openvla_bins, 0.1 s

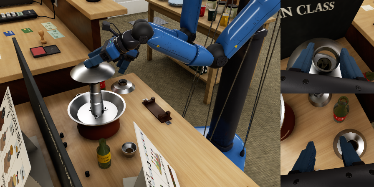R -96 -126 1248, -45 79 42, -22 -56 80, 53. L -186 -125 946, -87 37 33, 8 -56 82, 55. Base. Camera 769, 1 -82 -57

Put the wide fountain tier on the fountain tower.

128 128 128 128 128 128 142 128 139 135 128 128 128 122 128 128 128
